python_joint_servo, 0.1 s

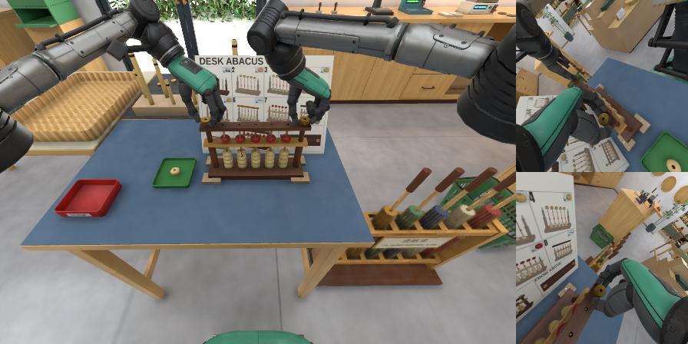R joints 112 13 -101 68 75 -110 126, 601 -114 193, -1 0 -100, 22 -98 -1, 26, tips 15 26 124, 23 67 125, 7 68 125, -10 41 66, -22 39 60. L joints 100 27 -81 50 121 -93 -82, 597 134 193, 0 0 -100, 31 95 0, 27, tips 16 -26 124, 23 -68 125, 6 -67 125, -10 -40 66, -21 -39 60. Torso joints 207. Base. Camera 159 0 474, 68 0 -74, 0 -100 0
right.servo_j([1.956, 0.235, -1.766, 1.185, 1.314, -1.924, 2.192])
right.gripper.move(0.026)
right.move_thumb(0.015, 0.026, 0.124)
right.move_index(0.023, 0.067, 0.125)
right.move_middle(0.007, 0.068, 0.125)
right.move_ring(-0.010, 0.041, 0.066)
right.move_little(-0.022, 0.039, 0.060)
left.servo_j([1.748, 0.472, -1.411, 0.875, 2.116, -1.628, -1.427])
left.gripper.move(0.027)
left.move_thumb(0.016, -0.026, 0.124)
left.move_index(0.023, -0.068, 0.125)
left.move_middle(0.006, -0.067, 0.125)
left.move_ring(-0.010, -0.040, 0.066)
left.move_little(-0.021, -0.039, 0.060)
torso.move(0.207)
base.move(0.000, 0.000, 0.000)

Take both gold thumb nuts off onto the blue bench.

right.servo_j([1.956, 0.239, -1.767, 1.195, 1.310, -1.918, 2.185])
right.gripper.move(0.019)
right.move_thumb(0.015, 0.030, 0.124)
right.move_index(0.023, 0.062, 0.125)
right.move_middle(0.006, 0.065, 0.125)
right.move_little(-0.021, 0.039, 0.059)
left.servo_j([1.746, 0.477, -1.410, 0.881, 2.115, -1.619, -1.417])
left.gripper.move(0.019)
left.move_thumb(0.015, -0.030, 0.124)
left.move_index(0.023, -0.064, 0.125)
left.move_middle(0.006, -0.062, 0.125)
left.move_little(-0.021, -0.040, 0.059)
